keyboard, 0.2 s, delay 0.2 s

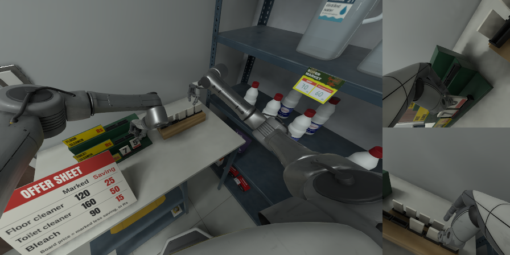R 5 486 661, -22 97 -14, -55 0 84, 14, tips 15 30 134, 17 72 135, 7 47 80, -11 44 71. L -284 564 443, -42 86 -30, 66 6 -75, 0, tips 17 -42 134, 18 -58 135, 7 -49 68, -11 -47 60. Base. Camera 656, 0 73 68, 100 0 0

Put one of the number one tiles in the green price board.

R> a1 L> w1
